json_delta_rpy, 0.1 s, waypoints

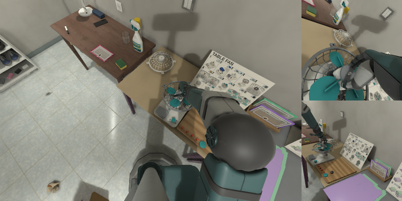R 134 615 181, 2 1 -100, 12 99 2, 48, tips 16 11 124, 22 74 126, 4 75 125. Base. Head 90 65. Camera -60 234 884, 0 42 -91, 100 0 0

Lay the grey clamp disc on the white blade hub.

{"arm": {"position": {"x": 0.0, "y": -0.1, "z": -1.7}, "rotation": {"roll": 0.5, "pitch": -0.1, "yaw": -0.1}, "grip": 0.34, "thumb": {"thumb_x": 0.0, "thumb_y": 0.8, "thumb_z": 0.4}, "index": {"index_x": 0.1, "index_y": -0.6, "index_z": 0.0}}, "base": {"forward": 0.0, "left": 0.0, "turn_left": 0.1}, "head": {"pan": -0.2, "tilt": 0.0}}
